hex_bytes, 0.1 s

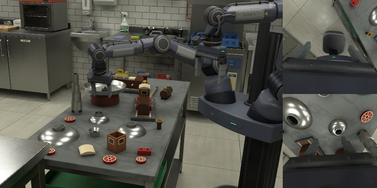R -175 491 1474, 6 96 27, -97 0 25, 66. L 264 309 1172, 0 100 0, -55 0 84, 110. Base. Camera 1441, 1 31 95, 100 -3 0

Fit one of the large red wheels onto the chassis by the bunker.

8687CA7EF7C77C175F6747FF8057FF800800800000800800800
